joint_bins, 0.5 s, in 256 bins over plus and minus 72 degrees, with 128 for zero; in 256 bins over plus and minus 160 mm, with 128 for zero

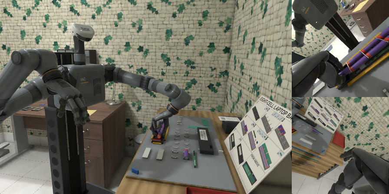R joints -13 66 50 119 -102 96 -172, 399 -405 236, 0 -1 -100, 100 -1 0, 96, tips 17 -13 122, 29 106 123, 6 107 125, -18 107 121. L joints 75 26 -60 63 111 -104 -113, 561 16 48, 3 -11 -99, 97 26 0, 12, tips 17 -32 123, 25 -61 125, 6 -61 125, -14 -43 56. Torso joints 602. Base. Camera 922 -881 461, -43 87 -22, 89 45 2

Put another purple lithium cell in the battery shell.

128 128 128 128 128 128 128 255 128 128 128 128 128 128 128 128 128 128 128 128 132 120 124 117 125 123 131 0 128 128 128 128 128 128 128 128 128 128 128 128 128 128 128 128
